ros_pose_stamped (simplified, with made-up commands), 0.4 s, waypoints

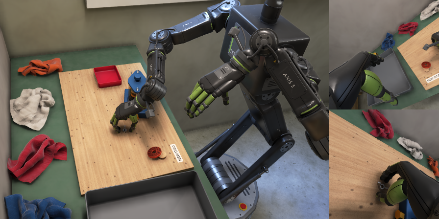R 562 20 32, 2 0 -100, 96 -29 2, 32, tips 15 23 124, 23 70 126, 6 71 125, -10 40 66, -22 39 59. L 401 303 371, 0 0 -100, -100 0 0, 96, tips 15 12 123, 21 -106 124, 4 -106 125, -13 -107 122, -28 -104 102. Base. Camera 778 849 926, -31 -67 -67, -94 34 9
right_pose: {position: {x: 0.5620, y: 0.0195, z: 0.0319}, orientation: {x: 0.803, y: 0.596, z: 0.009, w: 0.009}}
right_gripper: {position: 0.0325}
right_thumb: {thumb_x: 0.0152, thumb_y: 0.0231, thumb_z: 0.1245}
right_index: {index_x: 0.0235, index_y: 0.0703, index_z: 0.1255}
right_middle: {middle_x: 0.0064, middle_y: 0.0709, middle_z: 0.1254}
right_ring: {ring_x: -0.0097, ring_y: 0.0402, ring_z: 0.0656}
right_little: {little_x: -0.0217, little_y: 0.0394, little_z: 0.0593}
left_pose: {position: {x: 0.4006, y: 0.3033, z: 0.3714}, orientation: {x: 0.707, y: -0.707, z: -0.001, w: 0.000}}
left_gripper: {position: 0.0960}
left_thumb: {thumb_x: 0.0151, thumb_y: 0.0120, thumb_z: 0.1231}
left_index: {index_x: 0.0211, index_y: -0.1057, index_z: 0.1242}
left_middle: {middle_x: 0.0040, middle_y: -0.1062, middle_z: 0.1253}
left_ring: {ring_x: -0.0125, ring_y: -0.1069, ring_z: 0.1215}
left_little: {little_x: -0.0281, little_y: -0.1044, little_z: 0.1022}
base: {forward: 0.0000, left: 0.0000, turn_left: 0.000}

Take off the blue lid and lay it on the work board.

right_pose: {position: {x: 0.5388, y: -0.0174, z: 0.1797}, orientation: {x: 0.753, y: 0.658, z: 0.009, w: 0.007}}
right_gripper: {position: 0.0356}
right_thumb: {thumb_x: 0.0152, thumb_y: 0.0212, thumb_z: 0.1245}
right_index: {index_x: 0.0235, index_y: 0.0723, index_z: 0.1255}
right_middle: {middle_x: 0.0064, middle_y: 0.0720, middle_z: 0.1254}
right_ring: {ring_x: -0.0097, ring_y: 0.0402, ring_z: 0.0653}
right_little: {little_x: -0.0215, little_y: 0.0394, little_z: 0.0595}
left_pose: {position: {x: 0.4005, y: 0.3030, z: 0.3715}, orientation: {x: 0.707, y: -0.707, z: -0.001, w: 0.000}}
base: {forward: 0.0001, left: 0.0000, turn_left: 0.000}
